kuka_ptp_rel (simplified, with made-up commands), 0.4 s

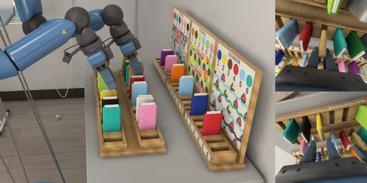R joints -24 -16 131 -10 -91 22, 394 -120 984, 43 0 -90, 1 100 0, 33. L joints -28 5 105 -11 -88 26, 508 39 958, 42 0 -91, 1 100 0, 20. Torso joints 782. Base. Camera 314 -1052 1412, 16 88 -44, 99 -16 3

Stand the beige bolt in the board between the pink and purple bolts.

R: PTP_REL {A1 -0.12, A2 0.05, A3 -0.02, A4 -0.07, A5 -0.06, A6 0.08}
L: PTP_REL {A1 4.00, A2 7.89, A3 4.91, A4 1.41, A5 -11.94, A6 -5.82}
L: GRIP(0.0)
